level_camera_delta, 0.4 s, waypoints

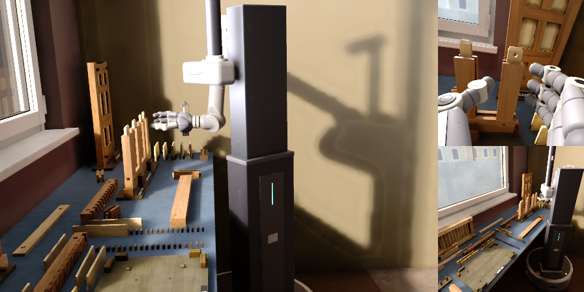R -309 314 2038, -100 0 4, 4 -9 99, 57, tips 0 -41 175, 30 39 178, 0 39 179, -30 38 178. Base. Camera 529, -1 21 98, 100 4 0

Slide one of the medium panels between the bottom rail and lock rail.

R500500502502499498483t500510501i500489500m500489500r500489500
